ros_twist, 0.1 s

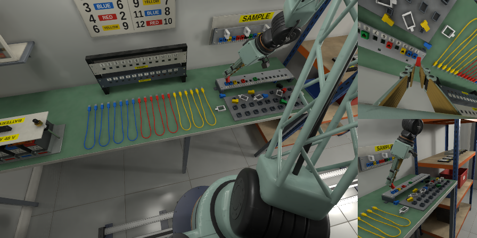R 667 -222 976, 38 25 -89, -36 93 10, 16. Base. Camera 49 195 1579, 53 -12 -84, -22 -98 0

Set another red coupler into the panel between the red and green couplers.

twist: {linear: {x: -0.008, y: -0.082, z: 0.029}, angular: {x: 0.06, y: -0.50, z: -0.17}}
gripper: {position: 0.000}
cmd_vel: {linear: {x: 0.000, y: 0.000}, angular: {z: 0.00}}
